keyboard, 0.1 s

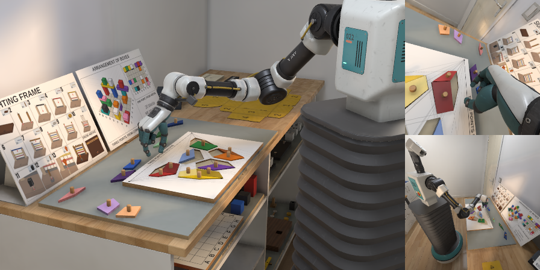R -150 628 1566, 0 100 0, -78 0 -62, 16, tips 15 24 124, 15 69 125, 7 42 73, -10 41 65, -22 39 59. Base. Camera 1567, 0 34 94, 100 0 0

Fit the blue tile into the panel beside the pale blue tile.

> a10 w5 e8
